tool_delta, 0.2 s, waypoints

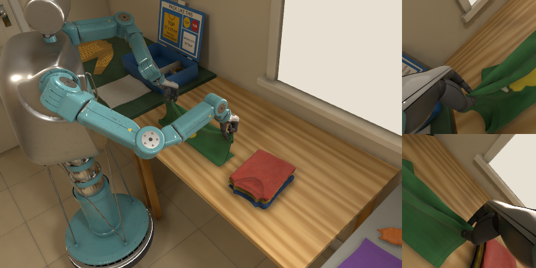R 51 883 1035, -9 99 -9, 72 13 68, 0, tips 16 39 123, 16 57 124, 6 45 63. L -201 883 1305, -9 99 -8, -73 -12 -67, 0, tips 15 -38 122, 16 -58 124, 6 -45 63. Base. Camera 989, -4 64 77, 100 7 0

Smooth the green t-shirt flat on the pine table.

R499463475508500500501t501505498i501494498m500500500 L502536475501500500500t500497499i500503499m500501501
